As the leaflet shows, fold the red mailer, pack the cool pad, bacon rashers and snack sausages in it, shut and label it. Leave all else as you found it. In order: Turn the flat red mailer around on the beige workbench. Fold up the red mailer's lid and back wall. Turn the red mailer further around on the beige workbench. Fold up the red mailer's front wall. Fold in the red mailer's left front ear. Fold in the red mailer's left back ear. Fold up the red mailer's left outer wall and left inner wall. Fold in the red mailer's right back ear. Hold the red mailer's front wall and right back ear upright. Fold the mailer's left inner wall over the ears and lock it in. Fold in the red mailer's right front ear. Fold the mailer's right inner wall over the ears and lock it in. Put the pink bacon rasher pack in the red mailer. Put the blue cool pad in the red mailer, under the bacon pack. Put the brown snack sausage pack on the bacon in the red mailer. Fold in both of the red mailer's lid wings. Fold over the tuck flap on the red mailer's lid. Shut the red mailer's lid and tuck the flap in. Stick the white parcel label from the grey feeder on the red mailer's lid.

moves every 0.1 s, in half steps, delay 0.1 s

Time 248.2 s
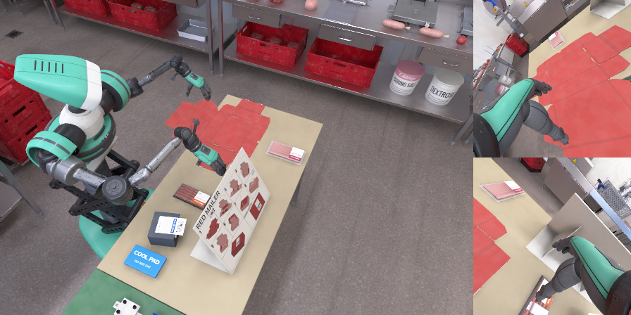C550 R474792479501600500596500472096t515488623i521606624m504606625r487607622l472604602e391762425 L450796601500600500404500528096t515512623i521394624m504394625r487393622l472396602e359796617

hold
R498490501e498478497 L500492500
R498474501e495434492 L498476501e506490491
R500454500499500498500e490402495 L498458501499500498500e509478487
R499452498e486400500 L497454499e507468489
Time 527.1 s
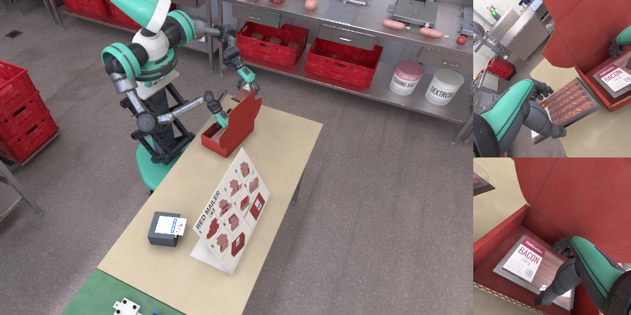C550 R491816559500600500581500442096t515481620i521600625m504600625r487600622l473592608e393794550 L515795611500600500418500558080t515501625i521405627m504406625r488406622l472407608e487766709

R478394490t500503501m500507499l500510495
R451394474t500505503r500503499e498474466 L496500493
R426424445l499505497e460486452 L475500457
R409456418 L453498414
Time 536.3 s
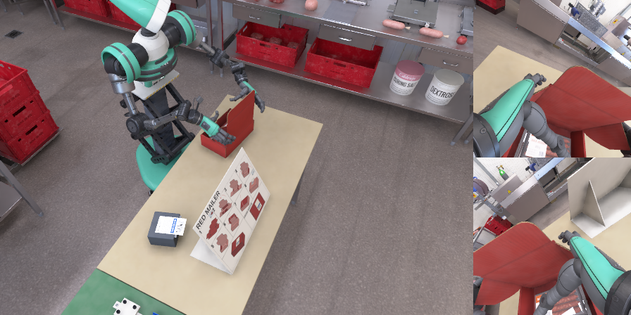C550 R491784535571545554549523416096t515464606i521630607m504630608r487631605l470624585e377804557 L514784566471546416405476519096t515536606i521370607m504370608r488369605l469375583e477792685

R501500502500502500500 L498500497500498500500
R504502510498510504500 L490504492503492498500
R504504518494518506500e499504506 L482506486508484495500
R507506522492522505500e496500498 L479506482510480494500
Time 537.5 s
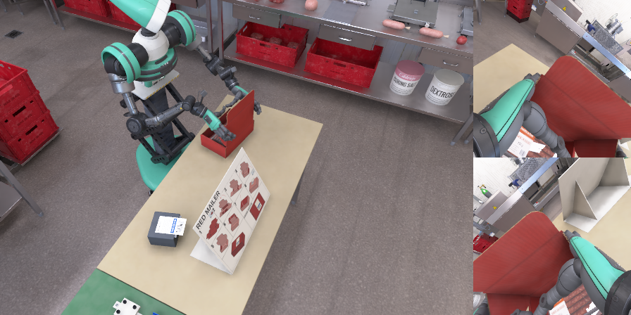C550 R496785541583542537529525407096t515464606i521633604m504630608r487631605l470624585e377805558 L510784559492541409403475497096t515536606i521367605m504370608r488369605l469375583e470799675

Ri501496504e503502505 Li500505503
Ri501495505
Rt500500501i501494505 Li500505504
R506506513499498498500i501493506 L488506489i500505504
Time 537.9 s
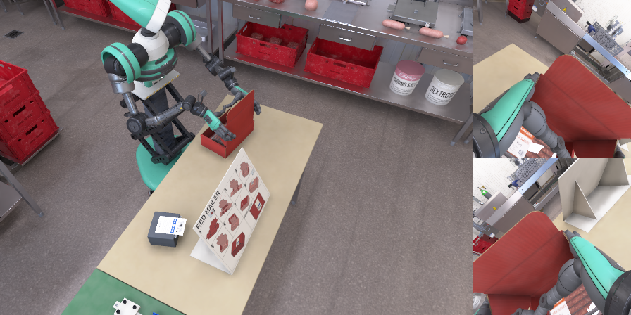C550 R496784541583541537528525407096t515463606i521633605m504630608r487631605l470624585e377805558 L510784559493541409403475497096t515536606i521368604m504370608r488369605l469375583e470799675

R498508520495498492500 L480510494496504493500i500506505
R489512528488498484500i500493505 L471514502488504484500
R481516533484498479500i500493505 L462518507483502477500i501506506e464522541
R477520535482496476500i500493505 L459522509482502476500t501501500
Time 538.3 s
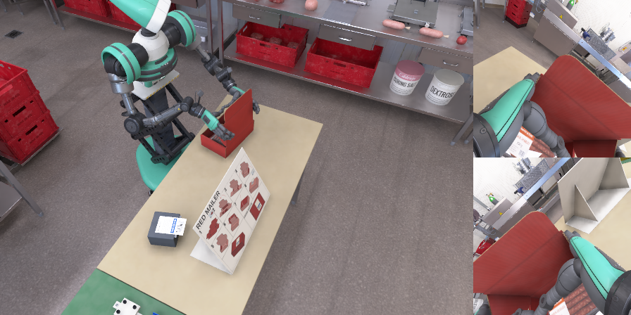C550 R493786543587536533530515406096t515463607i522630606m504630608r487631605l470624585e370808562 L507785561497535406401485498096t515536606i521369606m504370608r488369605l469375583e466802681

R478522537482496476500i500494505 L458526508483504477500i500506505
R480524536482498476500 L459528507483504477500
R482526535483498477500i499493505 L459530507484504479500i499507505
R482526535486496481500 L460532504486504481500t499500500
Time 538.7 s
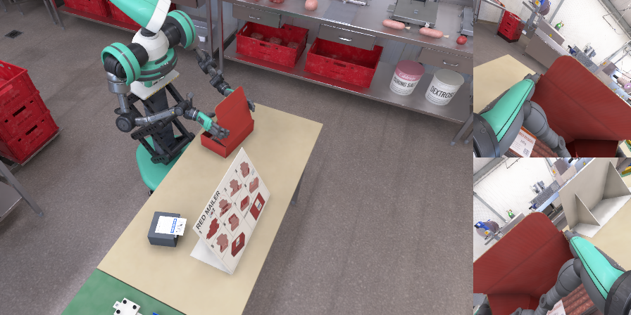C550 R487789548592524530531498405096t515463607i522631606m504630608r487631605l470624585e357811570 L501788566502524403400502498096t515537606i522370606m504370608r488369605l469375583e455806690

R484528534487496482500i499492506 L462532503488504484500
R485528533489498483500t501501500 L462534503489504486500i499507505
R485528533493498488500t501501499 L463534502493504488500
R487528532493498493500 L465534501495504492500e447510505
